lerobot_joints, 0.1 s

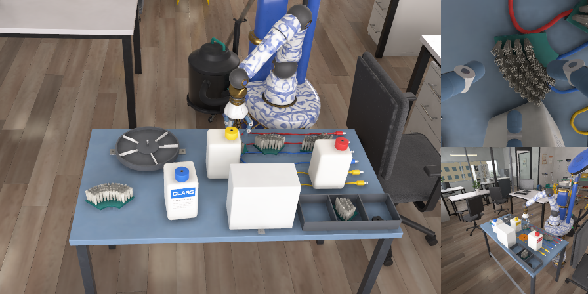R joints 6 24 -51 114 23 52 -88, 321 -300 85, -1 0 -100, 95 32 -1, 69, tips 0 -42 147, 38 22 146, -35 21 146. Torso joints 380. Base. Camera 1778 -831 1272, -74 24 -63, 27 96 6
{"j1.pos": 6.4, "j2.pos": 24.1, "j3.pos": -51.1, "j4.pos": 114.5, "j5.pos": 23.1, "j6.pos": 52.5, "j7.pos": -88.4, "grip.pos": 49, "thumb_x.pos": 0.0, "thumb_y.pos": -42.1, "thumb_z.pos": 146.8, "index_x.pos": 38.4, "index_y.pos": 22.3, "index_z.pos": 146.5, "middle_x.pos": -35.5, "middle_y.pos": 20.6, "middle_z.pos": 146.2, "t1.pos": 379.6, "forward.pos": 0.0, "left.pos": 0.0, "turn_left.pos": 0.0}

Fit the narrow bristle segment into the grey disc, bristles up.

{"j1.pos": 7.3, "j2.pos": 25.0, "j3.pos": -50.1, "j4.pos": 115.0, "j5.pos": 24.1, "j6.pos": 51.2, "j7.pos": -89.3, "grip.pos": 50, "thumb_x.pos": 0.0, "thumb_y.pos": -43.7, "thumb_z.pos": 146.3, "index_x.pos": 37.4, "index_y.pos": 21.7, "index_z.pos": 146.4, "middle_x.pos": -37.4, "middle_y.pos": 22.1, "middle_z.pos": 146.4, "t1.pos": 379.6, "forward.pos": -0.1, "left.pos": 0.1, "turn_left.pos": 0.0}
